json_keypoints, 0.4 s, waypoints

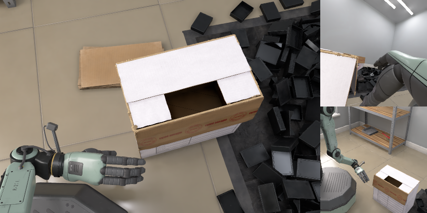R 403 -5 294, 57 -53 -63, 3 -75 66, 115, tips 19 -13 148, 27 125 149, 5 126 150, -16 126 145. Camera 305 -174 1114, 33 19 -93, 52 -85 1
{"arm": {"points": [334.7, 58.3, 369.4, 400.8, 45.6, 249.2, 404.9, -56.0, 338.3], "thumb": [19.4, -12.9, 147.5], "index": [27.3, 125.2, 149.1], "middle": [5.1, 125.8, 149.9], "ring": [-16.2, 126.2, 145.4]}}

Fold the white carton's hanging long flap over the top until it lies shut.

{"arm": {"points": [365.0, 34.3, 369.1, 434.5, 16.7, 251.5, 424.0, -86.3, 338.5], "thumb": [19.3, -12.8, 147.6], "index": [27.3, 125.1, 149.1], "middle": [5.1, 125.7, 149.9], "ring": [-16.3, 126.1, 145.5]}}
